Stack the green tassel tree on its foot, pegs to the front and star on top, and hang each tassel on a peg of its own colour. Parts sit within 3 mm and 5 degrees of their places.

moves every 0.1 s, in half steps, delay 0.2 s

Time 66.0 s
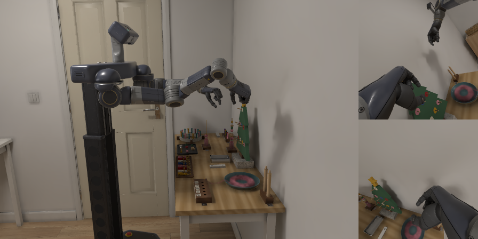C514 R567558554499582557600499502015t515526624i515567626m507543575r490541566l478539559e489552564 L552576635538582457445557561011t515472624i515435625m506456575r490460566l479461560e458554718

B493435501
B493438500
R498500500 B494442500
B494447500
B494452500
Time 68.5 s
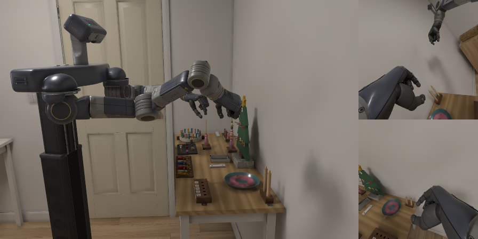C514 R545558493499582557600499503015t515526624i515567626m507543575r490541566l478539559e469552507 L528577584539582458444557560011t515472624i515435625m506456575r490460566l479461560e426561662

L477512559504482504500
L487508528502486504500
L492506516502488504500
L492506516502490502500
L490502508e492534492
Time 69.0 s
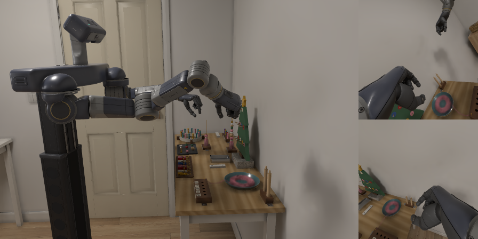C514 R545558493499582557600499503015t515526624i515567626m507543575r490541566l478539559e469552507 L522580601541584466433554552011t515472624i515435625m506456575r490460566l479461560e413560662

L490498504500496500500e507610470
L490506518500488504500e517654444
L493510530502484506500e509606452
L493508526502486504500e497542476
L487514530502478506500e499558460
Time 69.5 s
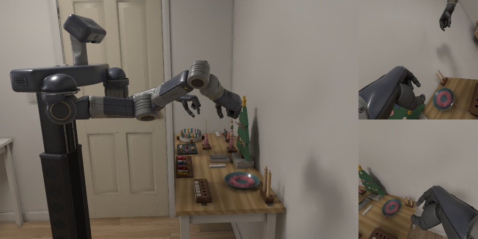C514 R545558493499582557600499502015t515526624i515567626m507543575r490541566l478539559e469552507 L521582606542585470428552546011t515472624i515435625m506456575r490460566l479461560e413584653

L479522548502464510500e506596428
L475530559502456512500e510598414
L473536563500452514500e510578416
L473540563498448514500e508560422
L475542561498448514500e508548430
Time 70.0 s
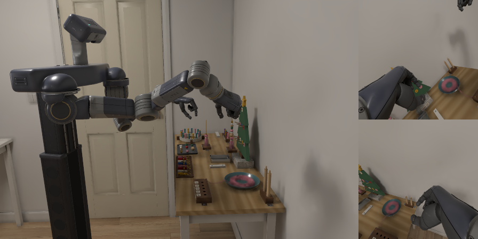C514 R545558493499582557600499503015t515526624i515567626m507543575r490541566l478539559e469552507 L516588619542589484413545522011t515472624i515435625m506456575r490460566l479461560e414606634

L475544557498448514500e514542430
L477546551496448514500e520536428
L477548549494448514500e520530428
L477550547492450512500e520524430
L479554542492450510500e517520436
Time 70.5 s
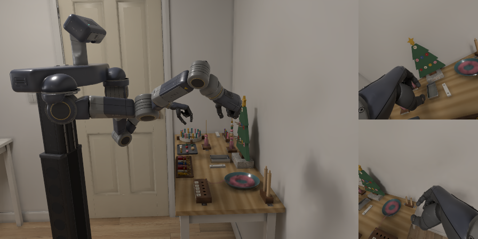C514 R545558493499582557600499502015t515526624i515567626m507543575r490541566l478539559e469552507 L510601636534594499409533474011t515472624i515435625m506456575r490460566l479461560e417617613

L479556540492448510500e513514444
L479558540490448510500e509508456
L481562538490448508500
L481564536490448506500
L481566534488450504500
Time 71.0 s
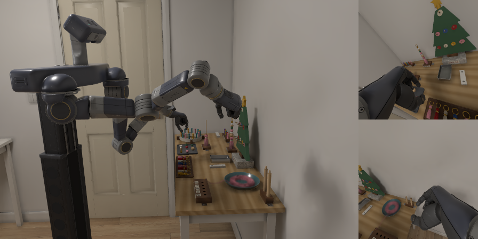C514 R545558493499582557600499502015t515526624i515567626m507543575r490541566l478539559e469552507 L504619650523597504434518427011t515472624i515435625m506456575r490460566l479461560e420621598

L483570532488448502500
L485576528488448502500
L488580522488450500500
L490580516488452498500
L492572510490460498500
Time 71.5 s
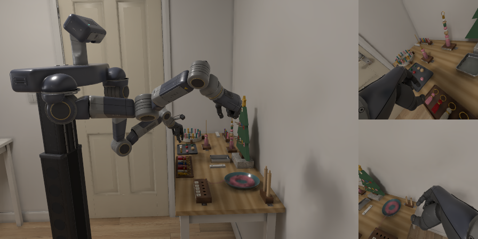C514 R545558493499582557600499502015t515526624i515567626m507543575r490541566l478539559e469552507 L500638658519598502472507404011t515472624i515435625m506456575r490460566l479461560e420621595

L494552506492470498500
L496530504496482498500
hold
L498500500500498500500
hold
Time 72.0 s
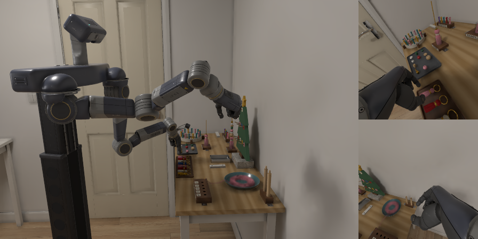C514 R545558493499582557600499502015t515526624i515567626m507543575r490541566l478539559e469552507 L499653660520598500501500400011t515472624i515435625m506456575r490460566l479461560e421621595

L498498498
L498502498
L500512496
L502524496502502500500
L502534496
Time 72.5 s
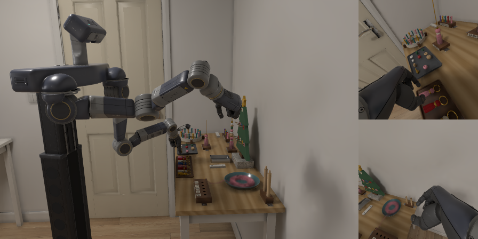C514 R545558493499582557600499502015t515526624i515567626m507543575r490541566l478539559e469552507 L499654660520598500501500400011t515472624i515435625m506456575r490460566l479461560e421621595

L502536496t500495500i500504500
L500526498
L498514498i500504500
Lt499496500i500505500
L498500498t499500500i500501500
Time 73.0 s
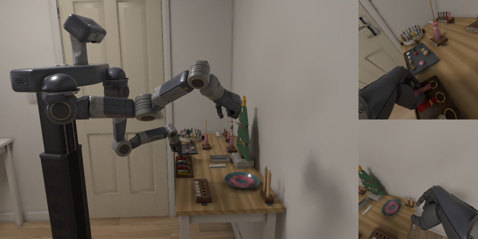C514 R545558493499582557600499502015t515526624i515567626m507543575r490541566l478539559e469552507 L500662660520598501500501400006t515468624i516438625m506457575r490460566l479461560e420621594

Lt500496499i501505498m500500498r500500499l500500499
Lt501491497i502509496m500500497r500500497l501500497
Li501509497m500500497
Lt501490497m500500497r500500497
L498494500m500500497r500500497l501500497
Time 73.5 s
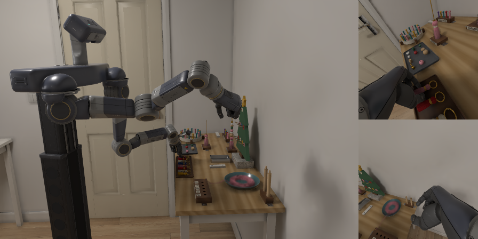C514 R545558493499582557600499502015t515526624i515567626m507543575r490541566l478539559e469552507 L500662660520598501500501400004t515467624i516440625m506456573r490460564l479461558e420621594

L498484500t501491498m500500497
L498468506502500494500m500500497r500500497
L498448516506500486500m500500497r500500497l500500498
L501436532507500474500
L507436552509502462500m500500497r500499498l500499498
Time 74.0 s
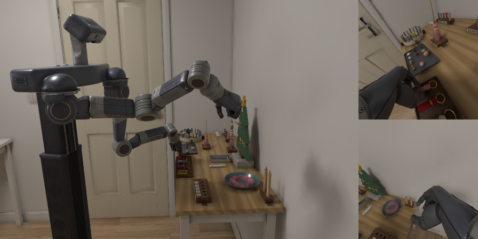C514 R545558493499582557600499503015t515526624i515567626m507543575r490541566l478539559e469552507 L500658661523597502500502400004t515467624i516440625m506456568r490460560l480461554e420621593

L515444566511502456500
L526454575513504452500m500500497r499499498l500499499
L536462577511504450500
L550466571511504450500
L563468555509506450500m500499499r500498499l500499499
